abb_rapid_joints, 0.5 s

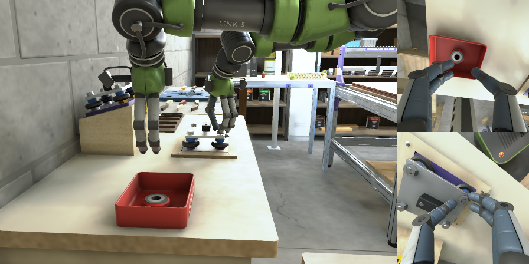R joints -33 17 68 -39 -73 -104, 547 4 76, -1 0 -100, -81 58 0, 21, tips 0 -20 145, 12 19 146, -12 19 146. L joints 25 19 75 40 -94 90, 562 366 125, 0 0 -100, 38 -93 0, 32, tips 0 25 145, 12 -25 146, -12 -25 147. Torso joints 829. Base. Camera 259 896 291, 36 -90 -24, -93 -37 0
T_ROB_R: MoveAbsJ [-33.0,17.4,68.1,-38.6,-72.9,-104.1], vmax, fine, tool0;
T_ROB_R: g_MoveTo 21.5;
T_ROB_R: Set_thumb [0.0,-19.6,145.1];
T_ROB_R: Set_index [11.5,18.8,146.2];
T_ROB_R: Set_middle [-11.5,19.1,146.2];
T_ROB_L: MoveAbsJ [25.0,18.6,74.7,40.3,-94.3,89.8], vmax, fine, tool0;
T_ROB_L: g_MoveTo 32.4;
T_ROB_L: Set_thumb [0.0,24.8,144.9];
T_ROB_L: Set_index [11.5,-24.5,146.5];
T_ROB_L: Set_middle [-11.5,-24.8,146.5];
Set_torso [829.1];
Set_base [0.0,0.0,0.0];

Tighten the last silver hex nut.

T_ROB_R: MoveAbsJ [-32.2,15.3,71.1,-36.2,-66.7,-113.4], vmax, fine, tool0;
T_ROB_R: g_MoveTo 21.9;
T_ROB_R: Set_index [11.5,18.9,146.1];
T_ROB_R: Set_middle [-11.5,18.8,146.2];
T_ROB_L: Set_thumb [0.0,24.9,144.9];
T_ROB_L: Set_index [11.5,-25.0,146.4];
T_ROB_L: Set_middle [-11.5,-24.6,146.5];
